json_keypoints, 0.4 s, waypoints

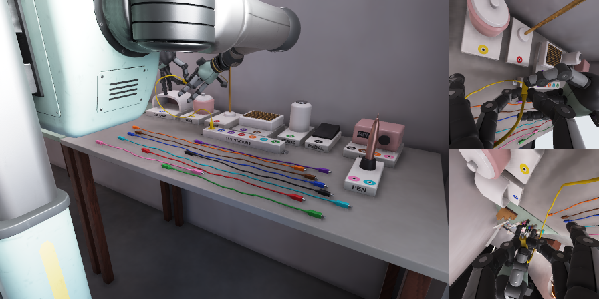R 648 224 981, 0 88 -48, -76 -31 -57, 7, tips 0 -14 144, 23 77 145, 0 10 146, -23 78 145. L 636 245 990, 35 -51 -79, 7 -82 56, 4, tips 0 13 144, 23 -97 134, 0 -9 146, -23 -97 134. Base. Camera -255 -529 1180, 77 50 -39, 54 -84 -1
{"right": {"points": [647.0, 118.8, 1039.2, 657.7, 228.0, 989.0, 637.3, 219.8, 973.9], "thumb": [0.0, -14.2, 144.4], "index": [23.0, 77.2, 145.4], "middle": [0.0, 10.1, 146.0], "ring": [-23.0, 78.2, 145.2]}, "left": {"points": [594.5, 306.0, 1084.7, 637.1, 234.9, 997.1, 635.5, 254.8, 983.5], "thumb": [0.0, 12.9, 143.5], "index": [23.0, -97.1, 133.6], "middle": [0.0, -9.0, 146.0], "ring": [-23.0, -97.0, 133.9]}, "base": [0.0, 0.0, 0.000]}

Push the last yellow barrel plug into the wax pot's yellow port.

{"right": {"points": [647.2, 118.5, 1038.8, 658.9, 228.1, 989.2, 636.7, 219.2, 972.7], "thumb": [0.0, -15.3, 144.4], "index": [23.0, 77.1, 145.4], "middle": [0.0, 11.2, 146.0], "ring": [-23.0, 77.9, 145.4]}, "left": {"points": [594.4, 306.1, 1085.1, 636.9, 236.7, 996.4, 635.6, 253.1, 985.1], "thumb": [0.0, -25.2, 115.9], "index": [23.0, -87.4, 140.9], "middle": [0.0, 43.8, 94.3], "ring": [-23.0, -88.8, 139.8]}, "base": [0.1, -0.1, 0.000]}
